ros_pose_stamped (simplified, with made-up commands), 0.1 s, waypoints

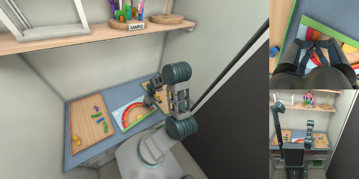R 389 -205 38, 1 0 -100, 23 97 1, 15, tips 0 -15 157, 17 0 157, 0 18 157, -17 0 157. Base. Camera 12 128 785, 62 -30 -73, -44 -90 0
pose: {position: {x: 0.3887, y: -0.2051, z: 0.0375}, orientation: {x: 0.114, y: 0.993, z: 0.002, w: 0.006}}
gripper: {position: 0.0149}
thumb: {thumb_x: 0.0000, thumb_y: -0.0154, thumb_z: 0.1570}
index: {index_x: 0.0173, index_y: 0.0000, index_z: 0.1567}
middle: {middle_x: 0.0000, middle_y: 0.0184, middle_z: 0.1573}
ring: {ring_x: -0.0169, ring_y: 0.0000, ring_z: 0.1573}
base: {forward: 0.0000, left: 0.0000, turn_left: 0.000}

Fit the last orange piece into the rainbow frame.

pose: {position: {x: 0.3887, y: -0.2053, z: 0.0375}, orientation: {x: 0.120, y: 0.993, z: 0.000, w: 0.001}}
gripper: {position: 0.0339}
thumb: {thumb_x: 0.0000, thumb_y: -0.0266, thumb_z: 0.1570}
index: {index_x: 0.0213, index_y: 0.0000, index_z: 0.1577}
middle: {middle_x: 0.0000, middle_y: 0.0264, middle_z: 0.1573}
ring: {ring_x: -0.0249, ring_y: 0.0000, ring_z: 0.1573}
base: {forward: 0.0000, left: 0.0000, turn_left: -0.001}
